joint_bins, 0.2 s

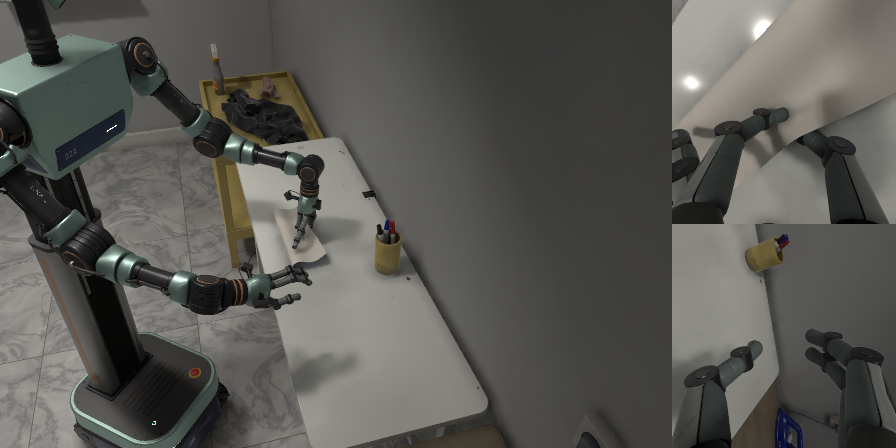R joints 30 -6 60 59 -53 -64, 710 -13 1070, 57 75 -34, 33 17 93, 47, tips 0 -33 145, 12 31 146, -12 32 146. L joints 22 21 60 25 -87 -100, 503 394 870, -5 -10 -99, -2 99 -10, 43, tips 0 7 144, 12 -3 143, -12 -104 128. Torso joints 888. Camera 1213 -850 2046, -34 70 -62, 90 44 0

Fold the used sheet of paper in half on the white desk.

128 128 128 128 128 128 96 128 128 128 128 128 128 128 128 128 128 128 128 128 128 128 114 128 144 131 128 128 128 128 128 128 128
